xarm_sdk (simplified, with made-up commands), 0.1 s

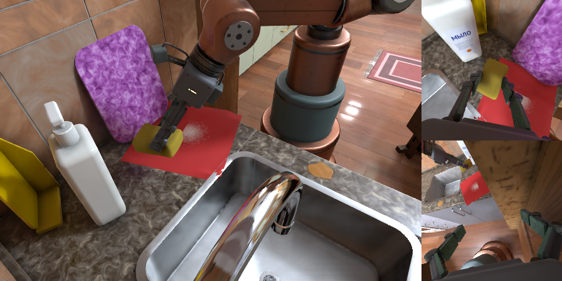R 416 22 1089, 33 57 -75, 78 -61 -13, 138. L 609 508 976, 55 -4 -83, -24 -96 -12, 53. Camera 555 947 1377, -8 -70 -71, -99 15 -4
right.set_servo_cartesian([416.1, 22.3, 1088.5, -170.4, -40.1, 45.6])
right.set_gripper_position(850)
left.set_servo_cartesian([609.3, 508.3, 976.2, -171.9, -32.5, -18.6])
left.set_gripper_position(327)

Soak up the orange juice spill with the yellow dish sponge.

right.set_servo_cartesian([416.0, 22.2, 1088.5, -170.4, -40.1, 45.6])
left.set_servo_cartesian([582.2, 514.0, 974.9, -171.6, -32.1, -17.7])
left.set_gripper_position(319)
